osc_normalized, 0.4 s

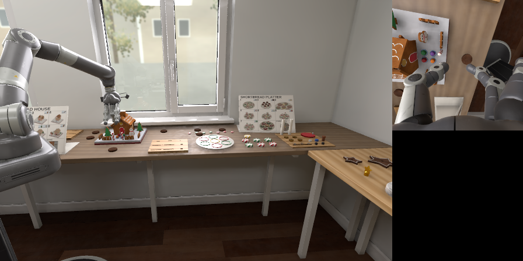R 564 291 179, 2 -11 -99, -63 -77 7, 40, tips 0 -33 176, 30 124 157, 0 31 178, -30 125 157. Base. Camera 15 -875 505, 70 64 -32, 67 -74 -1

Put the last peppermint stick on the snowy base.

[-0.045, -0.039, 0.079, 0.000, 0.000, 0.000, 0.41, 0.000, 0.000, 0.000, 0.000, 0.000, 0.000, 0.000, 0.000, 0.000, 0.000, 0.000, 0.000, 0.000, 0.000, 0.000]
